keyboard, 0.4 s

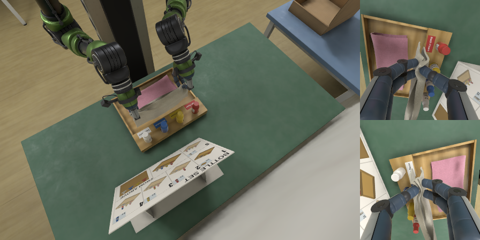R -168 658 313, 0 100 0, -45 0 89, 4, tips 0 -10 142, 12 11 145, -12 11 145. L 19 660 433, 0 100 0, 63 0 -78, 2, tips 0 7 142, 12 -11 146, -12 -12 146. Base. Camera 844, 1 92 39, 100 -1 0

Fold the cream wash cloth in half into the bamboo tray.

R> a1 s1 x4 L> a1 s1 x2
